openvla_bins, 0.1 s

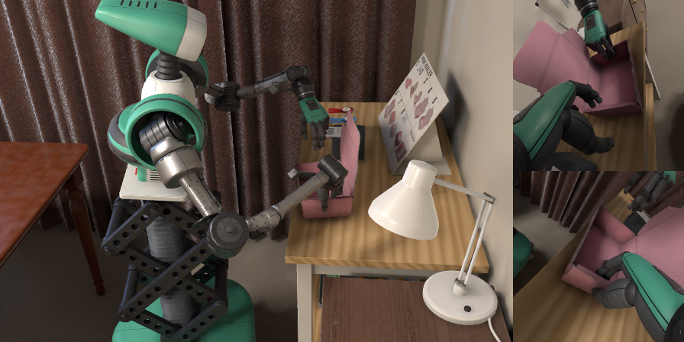R 198 105 1637, 6 85 53, 5 -53 84, 5, tips 15 45 123, 23 63 125, 7 65 124, -11 43 56, -22 42 51. L 177 -96 1817, 5 86 51, -42 -44 79, 63, tips 15 -8 124, 23 -86 125, 6 -85 125, -10 -41 66, -21 -40 59. Base. Camera 1798, -5 -85 -52

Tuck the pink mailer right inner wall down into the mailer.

132 123 136 130 135 132 0 128 128 128 128 128 128 128 128 128 128 128 128 128 128 128 130 118 143 128 122 124 168 128 128 128 128 128 128 128 128 128 128 128 128 128 128 128 128 128 128
